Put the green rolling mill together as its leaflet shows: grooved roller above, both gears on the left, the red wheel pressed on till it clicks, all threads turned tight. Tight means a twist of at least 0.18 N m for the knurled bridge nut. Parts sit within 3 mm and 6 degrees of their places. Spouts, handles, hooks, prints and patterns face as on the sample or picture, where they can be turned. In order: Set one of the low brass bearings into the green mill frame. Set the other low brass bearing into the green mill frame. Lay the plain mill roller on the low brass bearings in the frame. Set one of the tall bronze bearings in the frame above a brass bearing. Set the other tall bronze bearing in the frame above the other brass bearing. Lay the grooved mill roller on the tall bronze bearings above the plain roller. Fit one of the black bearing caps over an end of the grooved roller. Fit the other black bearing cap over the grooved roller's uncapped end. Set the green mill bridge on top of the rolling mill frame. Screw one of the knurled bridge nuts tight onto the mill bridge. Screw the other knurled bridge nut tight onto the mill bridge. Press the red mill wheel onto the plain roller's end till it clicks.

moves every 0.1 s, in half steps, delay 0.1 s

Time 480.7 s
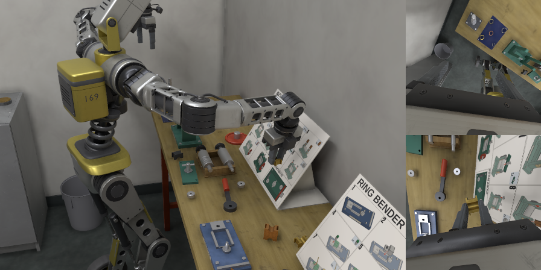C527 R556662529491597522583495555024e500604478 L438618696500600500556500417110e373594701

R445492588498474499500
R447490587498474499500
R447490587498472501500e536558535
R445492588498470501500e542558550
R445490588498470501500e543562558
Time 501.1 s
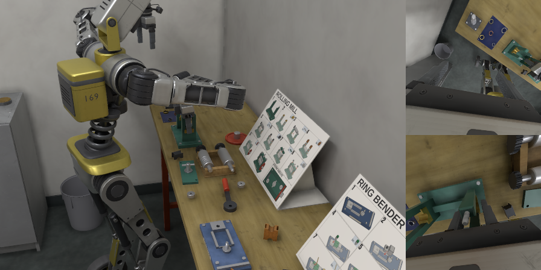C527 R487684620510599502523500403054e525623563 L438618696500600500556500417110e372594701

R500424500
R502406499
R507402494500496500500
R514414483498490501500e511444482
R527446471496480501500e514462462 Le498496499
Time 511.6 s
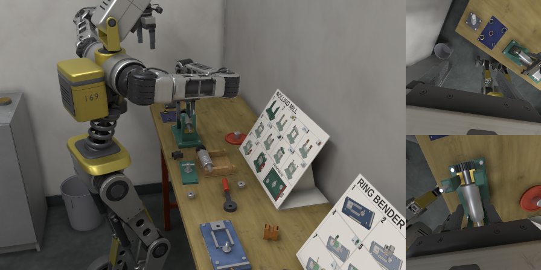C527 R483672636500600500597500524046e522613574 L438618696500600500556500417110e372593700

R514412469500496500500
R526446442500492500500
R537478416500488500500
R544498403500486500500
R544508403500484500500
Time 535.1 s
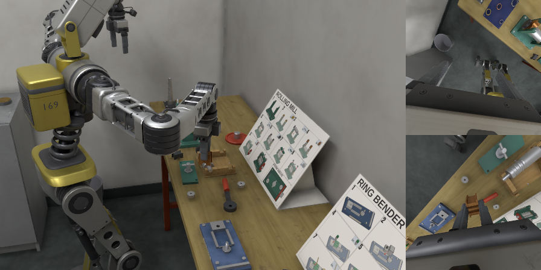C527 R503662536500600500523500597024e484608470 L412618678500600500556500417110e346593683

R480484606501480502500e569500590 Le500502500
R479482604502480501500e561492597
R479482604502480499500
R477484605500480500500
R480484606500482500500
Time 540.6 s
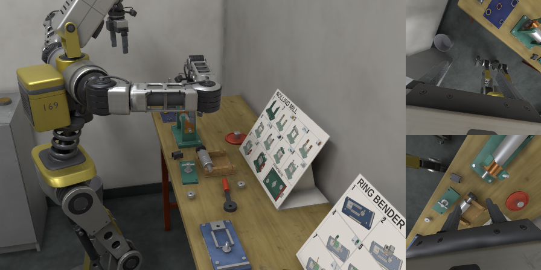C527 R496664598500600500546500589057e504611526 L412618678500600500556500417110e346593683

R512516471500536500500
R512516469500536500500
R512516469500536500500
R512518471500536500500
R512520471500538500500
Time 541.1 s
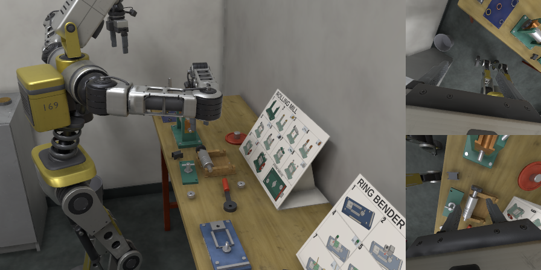C527 R499668590500600500574500567057e504613517 L412618678500600500556500417110e346593683

R514520469500538500500
R513522467500536500500
R513528467500536500500
R514534469498536501500
R512538471498534501500
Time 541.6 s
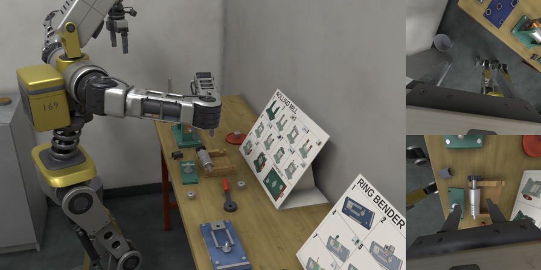C527 R503675581500600500593500537057e503616509 L412618678500600500556500417110e346593683

R508542479500522500500
R504538486
R503524495500502500500
hold
hold
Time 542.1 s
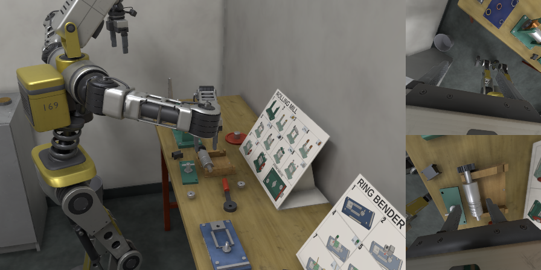C527 R504684577500600500597500523057e502619506 L412618678500600500556500417110e346593683

hold
hold
R498512501
R498528499
R499544498
R500550500e498516507
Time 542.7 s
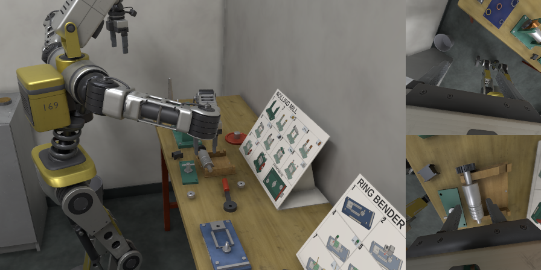C527 R504689577500600500597500524057e502622506 L412618678500600500556500417110e346593683

R500542500e499508504
R500528500e499508502
R500514500
hold
hold
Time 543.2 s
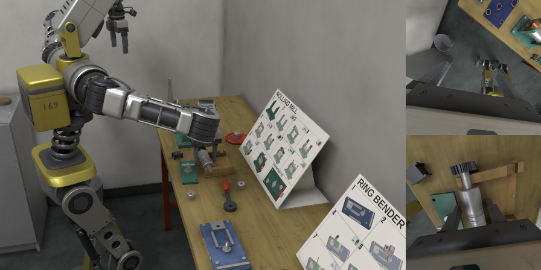C527 R504696577500600500597500524057e502624507 L412618678500600500556500417110e346593683

R500498500500500500474
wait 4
R500500500500500500491
hold
hold
R500480500
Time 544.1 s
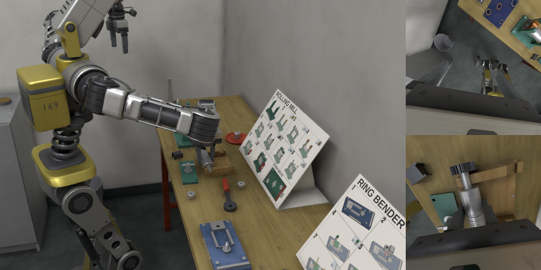C527 R504696577500600500597500524038e502624507 L412618678500600500556500417110e346593683

R500456500
R499420504
R498394509503500497500
R496378516
R494382521
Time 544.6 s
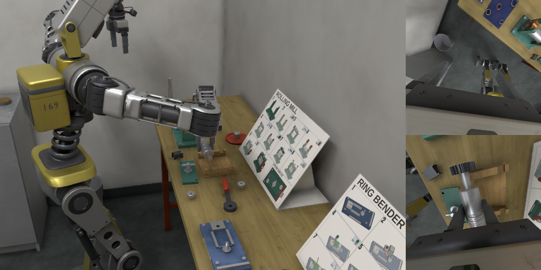C527 R504677578500600500597500524038e503616506 L412618678500600500556500417110e346593683

R489390533
R484400544
R479414563e509460564
R473432575e503466580
R467454585e498478590
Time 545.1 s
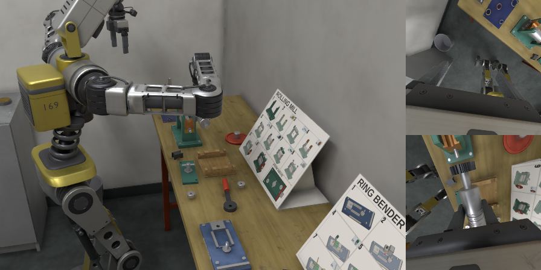C527 R499655592500600500597500524038e505607521 L412618678500600500556500417110e346593683

R467472591e492488592
R466488594e485490594
R466500594e478498594
R465506592e473504590
R465506592e466500588
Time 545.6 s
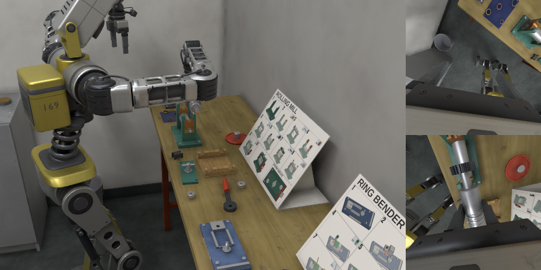C527 R490654618500600499597500524038e500606547 L412618678500600500556500417110e346593683

R466512590e459502586
R471516584e457508578
R480518558e466508554
R488518531e480508531
R497508511e493502511
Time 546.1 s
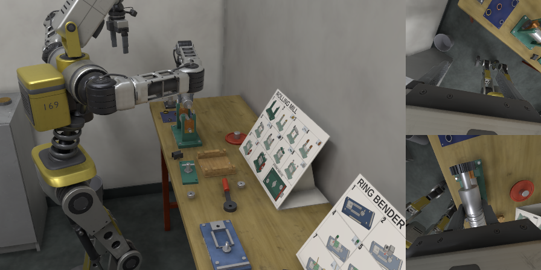C527 R483661636500600500597500524038e490609564 L412618678500600500556500417110e346593683

Re499498502
hold
hold
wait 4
R499488498
hold
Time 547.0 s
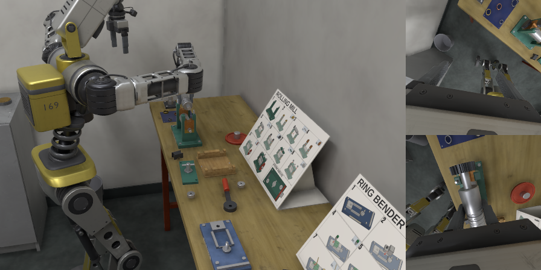C527 R483662637500600500597500524038e490609565 L412618678500600500556500417110e346593683

R498488499
hold
hold
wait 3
R499508498
R499526498501500502500
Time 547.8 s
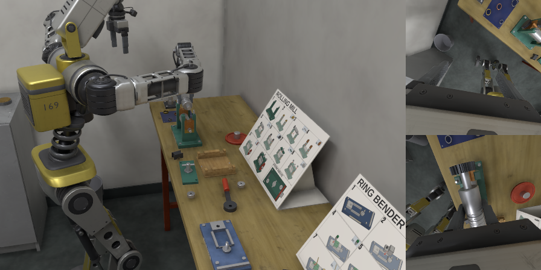C527 R483662637501600500597499524038e490610564 L412618678500600500556500417110e346593683

R499532498
R500524500
R498518501
R498512499
R498510499
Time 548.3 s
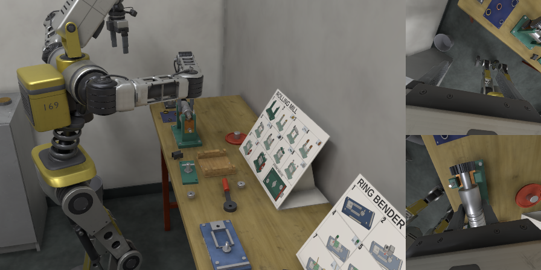C527 R483672636500600500597500524038e490615564 L412618678500600500556500417110e346593683

R499510498
R500502500
hold
hold
R498500499500500500513
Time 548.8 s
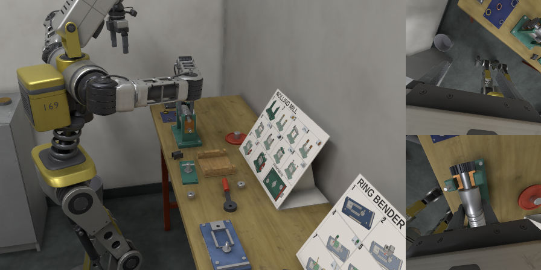C527 R483675636500600500597500524038e490616564 L412618678500600500556500417110e346593683

hold
hold
hold
hold
hold
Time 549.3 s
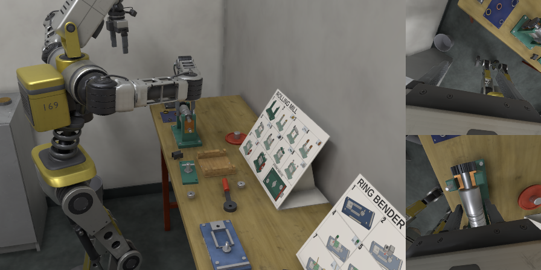C527 R483675636500600500597500524051e490616564 L412618678500600500556500417110e346593683

hold
hold
hold
R502502501
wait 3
R500478500500500500495
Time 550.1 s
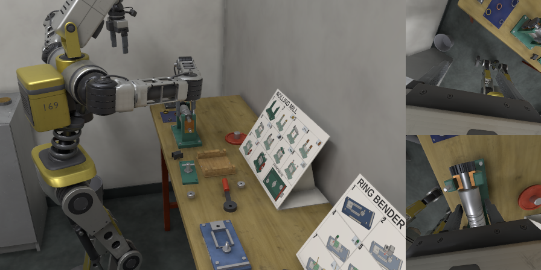C527 R483675636500600500597500524051e490616565 L412618678500600500556500417110e346593683

R499454498
R498432492500502500500
R497424482500508500500
R495444464500520500500
R495472447500530500500
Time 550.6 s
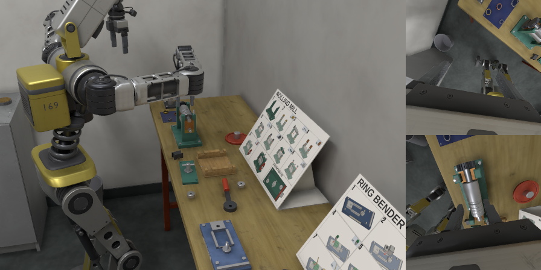C527 R483660634500600500598500519046e493609560 L412618678500600500556500417110e346593683

R493490444498534501500
R492494446498536501500
R491496450500536500500
R492498454500536500500
R495500456498536501500
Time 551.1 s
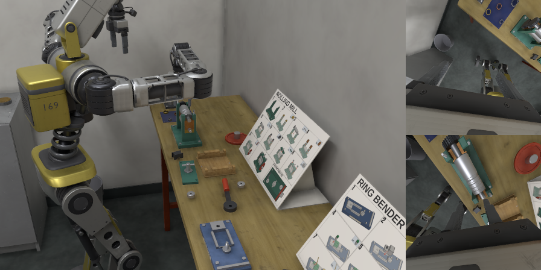C527 R481658619500600501599500486046e499608548 L412618678500600500556500417110e346593683

R495500456498536501500
R494502458500536500500
R494508458500536500500
R494514460498536501500e510502464
R495518462498534501500e509500466
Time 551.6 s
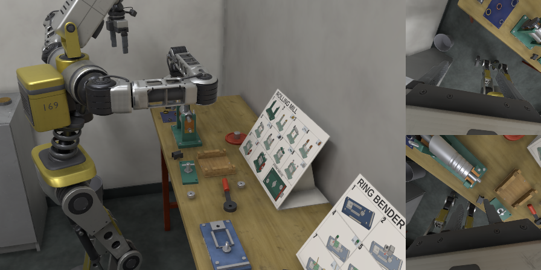C527 R479659607500600500588500453046e503609538 L412618678500600500556500417110e346593683

R495524464500534500500e508508464
R496528466500536500500
R495536470500536500500
R496542474500536500500
R497550478498536501500
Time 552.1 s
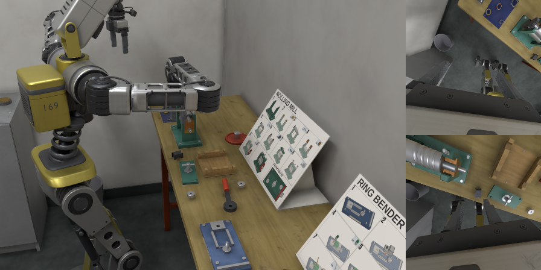C527 R477667598500600500568500426046e504613530 L412618678500600500556500417110e346594683

R498558480500534500500
R497572484500524500500
R498582488500514500500
R498570494500506500500
R499550498
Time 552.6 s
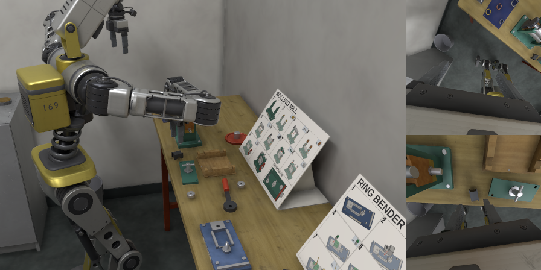C527 R477686593500600500549500413046e503623526 L412618678500600500556500417110e346594683

R500526500
hold
hold
hold
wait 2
R499512498
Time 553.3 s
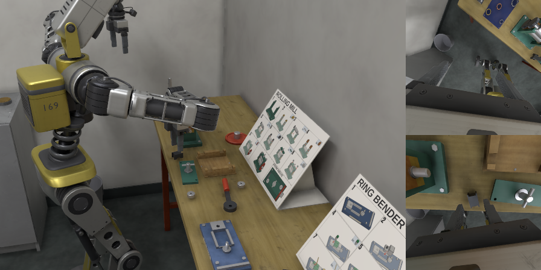C527 R477690593500600500549500413046e502625527 L412618678500600500556500417110e346594683

R499526498
R502530499500502500500
R500524500
R500514500
hold
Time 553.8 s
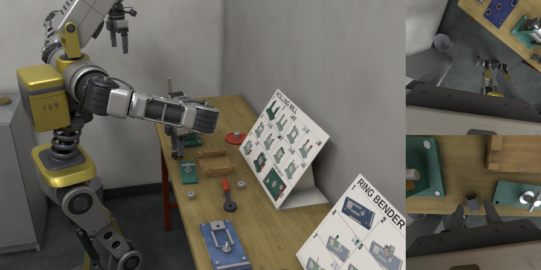C527 R477696593500600500548500412046e502628526 L412618678500600500556500417110e346594683

R500500500
R500500500500500500475
hold
hold
hold
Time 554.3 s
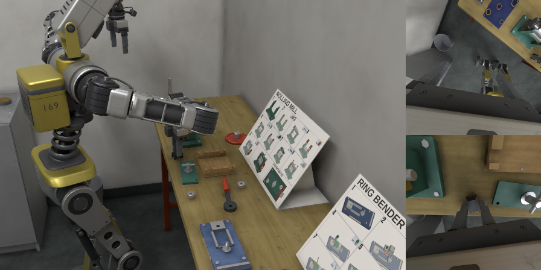C527 R477697593500600500548500412024e502628526 L412618678500600500556500417110e346594683

hold
R500500500500500500496
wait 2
R500478500
R501452504
R504426513500504500500
R507412523500510500500
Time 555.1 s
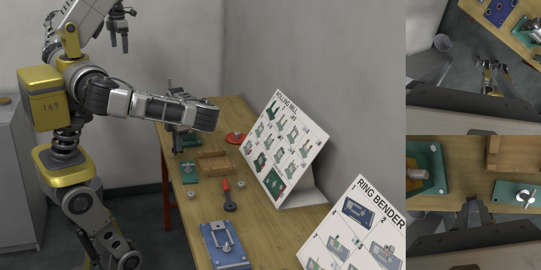C527 R477687594500600500547500412024e503624527 L412618678500600500556500417110e346594683

R513408538500514500500e505452530
R519412551500518500500e501452539
R520418561500520500500
R522424566500520500500
R526430572500518500500
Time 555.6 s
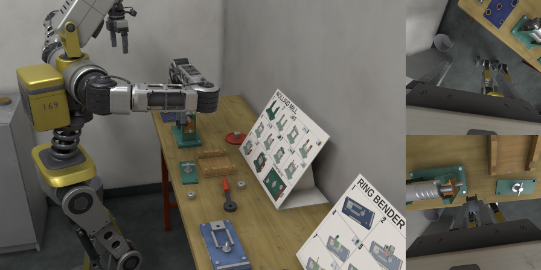C527 R482663608500600500531500405024e502612539 L412618678500600500556500417110e346593683

R525438570500514500500
R518466553500510500500
R512496534
R507506515
R503502503
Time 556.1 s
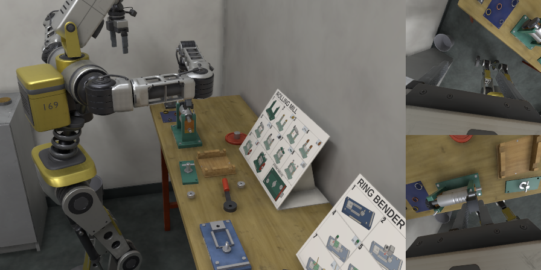C527 R487656621500600500524500403024e499608550 L412618678500600500556500417110e346593683

hold
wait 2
R500516500
R500530500501502498500
R500532500
R500526500
